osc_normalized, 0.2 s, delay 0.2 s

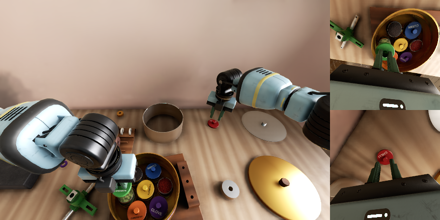R 636 -247 58, 0 0 -100, -50 -86 0, 27. L 304 123 143, 0 0 -100, 1 -100 0, 14. Base. Head 0 44. Camera 167 0 554, 72 0 -69, 0 -100 0

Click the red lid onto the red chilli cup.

[-0.001, 0.000, -0.095, 0.000, 0.000, 0.000, 0.51, -0.005, 0.002, -0.179, 0.000, 0.000, 0.000, 0.87, 0.000, 0.000, 0.000, 0.000, 0.000]
